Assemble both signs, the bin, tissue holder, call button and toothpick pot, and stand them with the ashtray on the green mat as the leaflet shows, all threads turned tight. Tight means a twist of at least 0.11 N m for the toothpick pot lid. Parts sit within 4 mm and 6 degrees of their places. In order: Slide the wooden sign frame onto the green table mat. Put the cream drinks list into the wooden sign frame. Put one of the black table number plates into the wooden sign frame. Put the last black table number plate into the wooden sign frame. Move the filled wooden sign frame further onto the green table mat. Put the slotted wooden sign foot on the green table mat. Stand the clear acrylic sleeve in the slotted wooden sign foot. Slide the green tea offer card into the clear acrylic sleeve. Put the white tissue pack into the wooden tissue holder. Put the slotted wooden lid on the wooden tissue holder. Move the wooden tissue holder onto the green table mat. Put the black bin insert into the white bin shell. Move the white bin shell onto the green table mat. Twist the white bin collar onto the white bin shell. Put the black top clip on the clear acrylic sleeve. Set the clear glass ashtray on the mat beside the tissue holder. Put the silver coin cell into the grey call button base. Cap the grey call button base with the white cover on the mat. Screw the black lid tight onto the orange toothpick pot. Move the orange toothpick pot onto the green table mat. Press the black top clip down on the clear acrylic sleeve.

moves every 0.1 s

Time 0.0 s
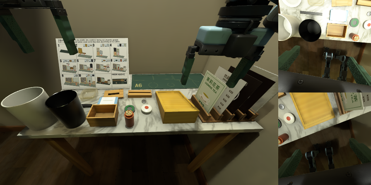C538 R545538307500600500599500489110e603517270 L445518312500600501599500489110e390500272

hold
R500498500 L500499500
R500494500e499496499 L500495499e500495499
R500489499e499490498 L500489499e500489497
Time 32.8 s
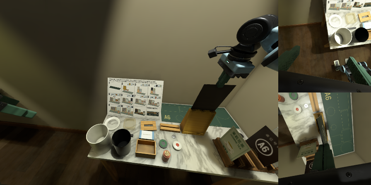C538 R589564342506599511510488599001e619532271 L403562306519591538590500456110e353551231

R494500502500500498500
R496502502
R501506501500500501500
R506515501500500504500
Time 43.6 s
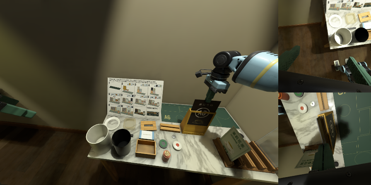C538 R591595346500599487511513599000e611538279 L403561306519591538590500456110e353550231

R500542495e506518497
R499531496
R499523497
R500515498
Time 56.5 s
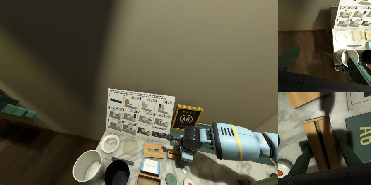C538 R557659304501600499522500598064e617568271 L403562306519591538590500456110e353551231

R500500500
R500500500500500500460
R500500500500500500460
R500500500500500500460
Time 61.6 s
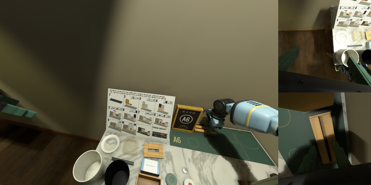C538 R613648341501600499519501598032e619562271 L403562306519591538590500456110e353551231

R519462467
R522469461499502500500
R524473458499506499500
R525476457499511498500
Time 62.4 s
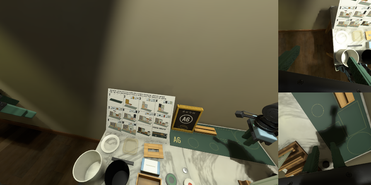C538 R632625309506600499548498588027e642549234 L403562306519591538590500456110e353551231

R527483455501529495500
R527483454502530495500
R528484454502530495500
R528484455502530495500
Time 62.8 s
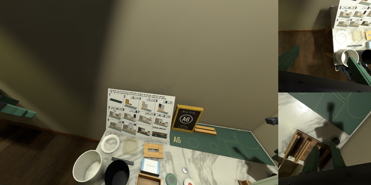C538 R645616288514599497583490554027e645549214 L403562306519591538590500456110e353551231

R527485455503530494500
R527485455504529494500e494506454 Le500500499
R528485454504528494500e492508455
R528486454504526495500e489508456
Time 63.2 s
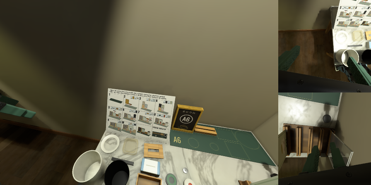C538 R657609268521598495597480513027e643550193 L403561305519591538590500456110e353550231

R527487455505524495500e487507459
R524492461504519496500e488506468
R519498472502513497500e491506479
R512502484501508498500e495502489
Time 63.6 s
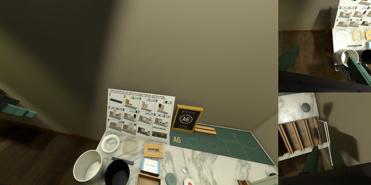C538 R667606252525597495595474484027e638554180 L403562306519591538590500456110e353550231

R505502493
hold
hold
hold
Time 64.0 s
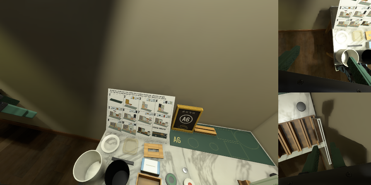C538 R668607250526596494594473481027e637554178 L403562306519591538590500456110e353550231

R502507501
R504512500499500499500
R504513499
R503510500
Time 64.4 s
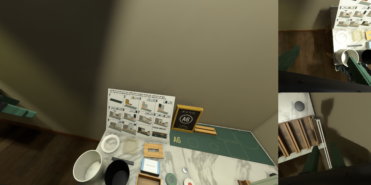C538 R670610250527596493594472481027e638553179 L403562306519591538590500456110e353550231

R502506500
hold
hold
R500500500500500500481
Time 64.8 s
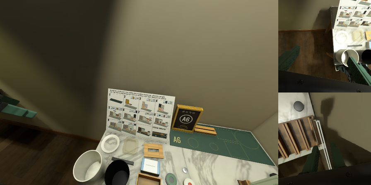C538 R670612250527596493594472481027e638553179 L403562306519591538590500456110e353550231

hold
hold
hold
hold
R500500500500500499497
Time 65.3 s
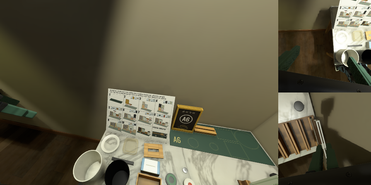C538 R670612250527596493594473481009e638553179 L403562306519591538590500456110e353550231

hold
hold
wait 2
R501500499500500500500
R501498500
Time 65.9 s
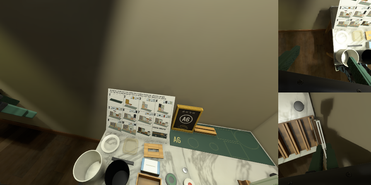C538 R670612250527596493594472482009e638553179 L403562306519591538590500456110e353550231

R500494500
R499489500500500500500
R498485500501500501500
R495483501501500503500e500503501
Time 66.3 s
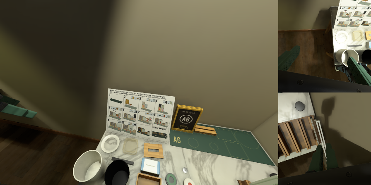C538 R670609250526596494595473482009e638553179 L403562306519591538590500456110e353550231

R490485503501500506500e500503500
R486483504502500508500e501502503
R484480503502500509500e501502502 Le500503502
R484471503502500510500e502500505
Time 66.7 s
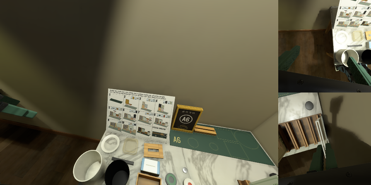C538 R664600252515599496597485481007e638554179 L403562306519591538590500456110e353550231

R485462502501500510500e503496507
R485463508502497507500e504487508
R482478515502493503500e504485508
R478491526503488500500
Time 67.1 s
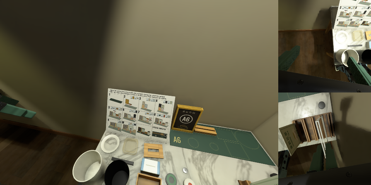C538 R657587255504600499599496485007e639550182 L403561306519591538590500456110e353550231

R473502537503482498500
R469508545504476497500
R468510547505473497500
R468510546505472496500
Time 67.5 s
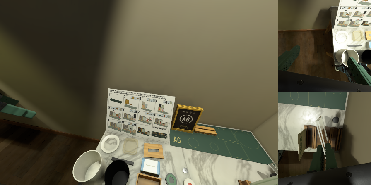C538 R646589270506600505599493513007e643548193 L403562306519591538590500456110e353550231

R469510546505471495500
R469511546505470494500
R469512546505470493500
R469511546505470492500
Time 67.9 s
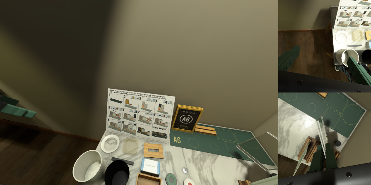C538 R631594292510598517580482557007e645547208 L403562306519591538590500456110e353550231

R469511546505470491500
R469512546505471491500
R470513546504473491500e495499544
R470513546504475491500
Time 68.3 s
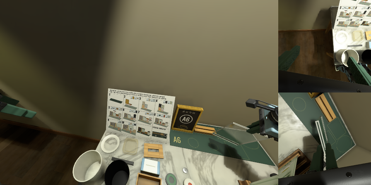C538 R618600312512595528546470583007e644547226 L403562306519591538590500456110e353550231

R471512545504477490500
R475516537502481492500
R482516526502488495500
R491513514502494497500
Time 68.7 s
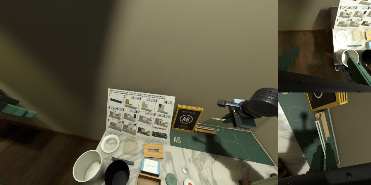C538 R607607327514593535518463591007e639549242 L403562306519591538590500456110e353550231

R497506505
hold
R501499500500500500500
hold
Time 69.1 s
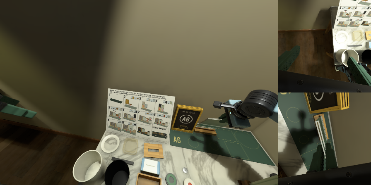C538 R606609329514592536515462591007e639550244 L403562306519591538590500456110e353551231

hold
R500502498
R500504496500499500500
R500506495
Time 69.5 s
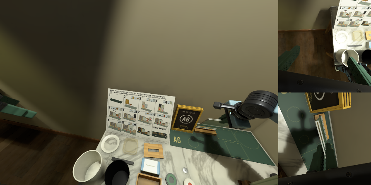C538 R606610328514592536515462591007e639550243 L403562306519591538590500456110e353551231

R499505498499500500500
R500501509494501501500
R501496520487501502500
R501495526484500503500
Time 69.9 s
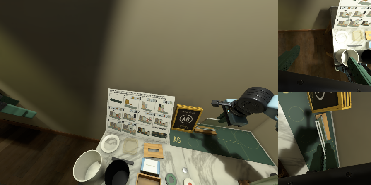C538 R606610332512596527516471594007e636550250 L403562306519591538590500456110e353551231

R503497527484501503500e477494540
R505500526484501504500e473496541
R508503524486500505500e473500537
R510506516491500506500
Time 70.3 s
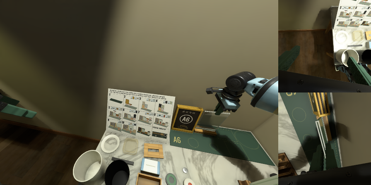C538 R608610342506600503518496598007e625548266 L403562306519591538590500456110e353551231

R511505506497500505500
R508503501500500503500
R504502500
hold
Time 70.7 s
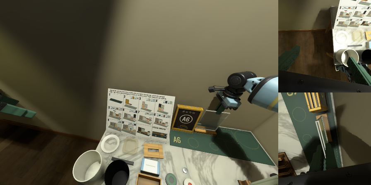C538 R611612344501600499518500598007e623550269 L403561306519591538590500456110e353550231

R500500500
hold
hold
R500500500500500500515
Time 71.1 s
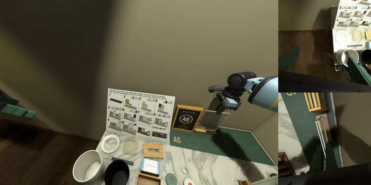C538 R611612344501600500518500598008e624550268 L403561306519591538590500456110e353550231

hold
hold
hold
R500499500
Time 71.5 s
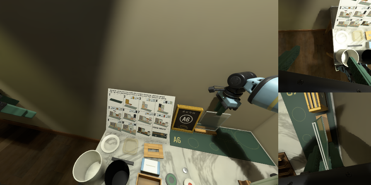C538 R611612344501600500518500598022e624550268 L403562306519591538590500456110e353551231

R500492498500501500500
R501486493500504500500
R502486478500510500503
R504491463500517500500
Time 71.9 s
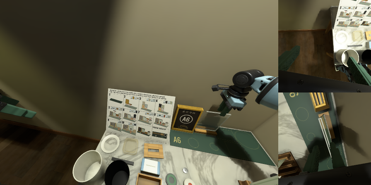C538 R612607337501600500528500596025e627548264 L403562306519591538590500456110e353550231

R506495452500523500500
R506498447499527501500e526496455
R506499445499529501500
R506500445499531501500
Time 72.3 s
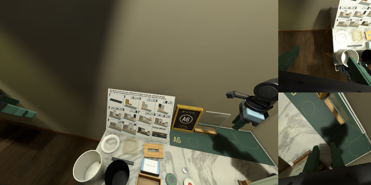C538 R614606319501600500559500581025e638547246 L403562306519591538590500456110e353551231

R506501445499533501500
R506501445500533501500
R506502445500533501500
R506502445499533501500
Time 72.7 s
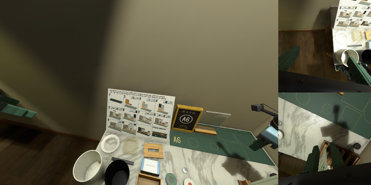C538 R617606292500600500592500539025e644548223 L403562306519591538590500456110e353551231

R505502446499532501500
R505503446499531501500
R506504446499528501500e495501443
R506505449499525501500e490502446
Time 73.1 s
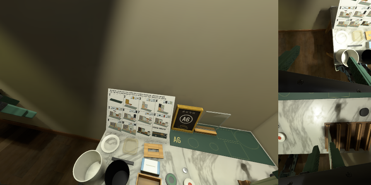C538 R620607269499600500600501496025e644548199 L403562306519591538590500456110e353551231

R504509461499519501500e490502458
R502511473499512501500
R501507487500505500500
hold
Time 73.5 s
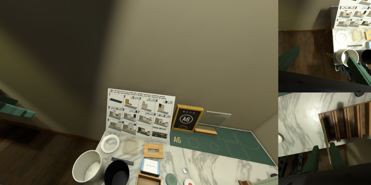C538 R621610259499600500598501481025e640547185 L403561305519591538590500456110e353550231

hold
hold
R502506500499500499500
R503511500
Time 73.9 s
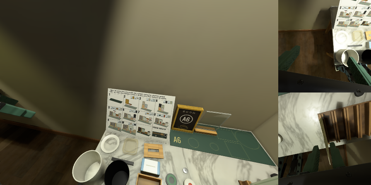C538 R621612259500600499598500481025e641547185 L403561305519591538590500456110e353550231

R502512500
R501510500
R500506500
hold
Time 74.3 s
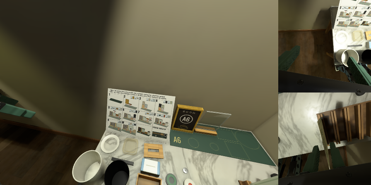C538 R621615259500600499598500481025e641547186 L403561305519591538590500456110e353550231

hold
R500500500500500500475
hold
hold
hold
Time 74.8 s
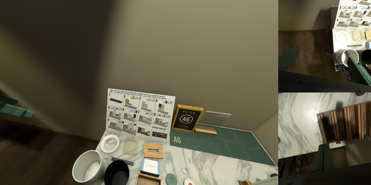C538 R621615259500600499598500481000e641547186 L403561305519591538590500456110e353550231

hold
hold
R501488500
R501475501
R500465502500498499500
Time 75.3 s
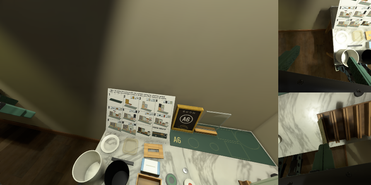C538 R622610259500600499598500481000e641547185 L403561305519591538590500456110e353550231

R499460507500495499500e503504507
R497460521500488499500
R496465535499482499500
R495472543498478499500
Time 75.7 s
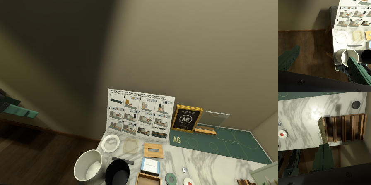C538 R621597267501600500600499493000e643548197 L403562307519591538590500456110e353551231

R494473547500476499500
R494476548500474499500
R494477548500473499500
R494478549500472499500
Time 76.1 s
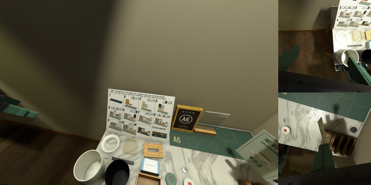C538 R618584289502600499594498534000e645545220 L403562306519591538590500456110e353551231

R494479550500472498500
R494480550500472498500
R494480550499472499500
R494481550499472499500
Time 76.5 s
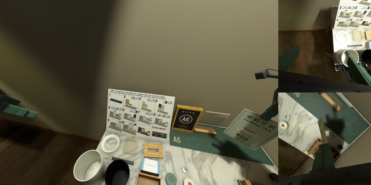C538 R615575310504600499572498570000e640541242 L403562306519591538590500456110e353551231

R494481551500473498500
R494482551500474498500e474485546
R494482550500475499500e471483543
R494483549500477499500
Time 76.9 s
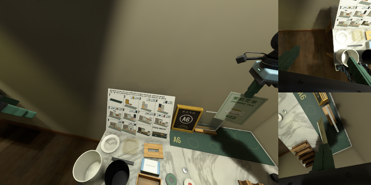C538 R612567332505600499539499592000e628535261 L403562306519591538590500456110e353550231

R495485546500480499500
R497496534500487499500
R499504521500493499500
R501505509501497499500
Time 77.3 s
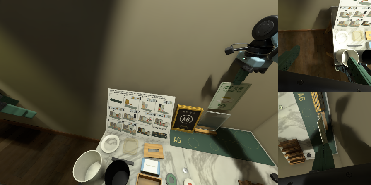C538 R610564346506600499519500598000e616532274 L403562306519591538590500456110e353550231

R501502502501499499500
hold
R500500500
R500500500
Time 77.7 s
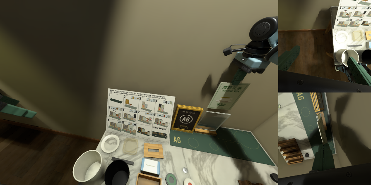C538 R610564347506600500518499598000e616532274 L403562306519591538590500456110e353551231

R499501495
R498502491
R499503492
R500503496
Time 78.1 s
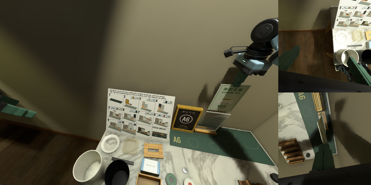C538 R610565344507600500518499598000e618533272 L403562306519591538590500456110e353551231

hold
R500502500
R500504500
R500506500
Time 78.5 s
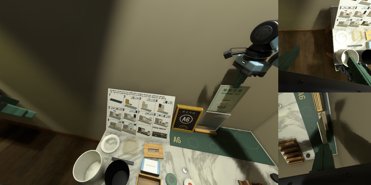C538 R610567344506600500518499598000e619534272 L403562306519591538590500456110e353551231

hold
hold
R500500500
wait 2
R498501501499500500500
R496501502
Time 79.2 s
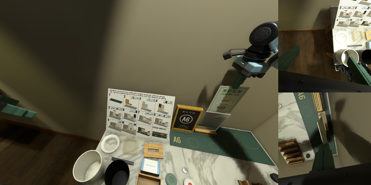C538 R610568344506600499518500598000e619534272 L403562306519591538590500456110e353551231

R497503502499499501500
R501506501
R506513499500500503500
R509520498501500505500
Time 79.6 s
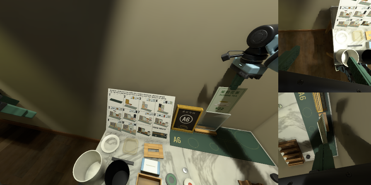C538 R610571345504600498517501598000e619536272 L403562306519591538590500456110e353551231

R507528499
R502533500e507512495
R499539500
R499543500
